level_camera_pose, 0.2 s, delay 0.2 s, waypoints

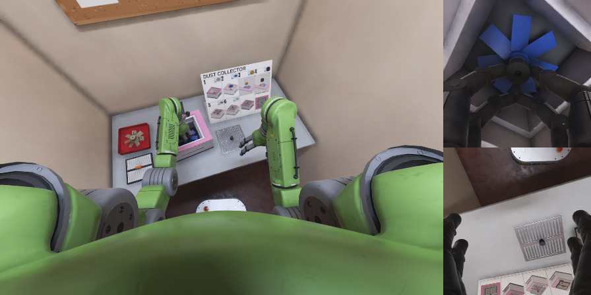R 160 591 262, 0 100 0, -100 0 -5, 126, tips 18 -74 147, 18 74 147, -18 74 147, -18 -74 147. L -216 748 408, 0 100 0, 84 0 -54, 23, tips 18 20 146, 18 -19 146, -18 -7 142, -18 5 142. Base. Camera 1624, 0 91 41, 100 0 0
R540648316500600500400500495126t500500500i500500500m500500500r500500500 L446687352500600500584500446023t500500500i500500500m500500500r500500500 B500500500

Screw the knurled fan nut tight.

L447687352500600500596500473029t500503500i500497500m500496500r500503500
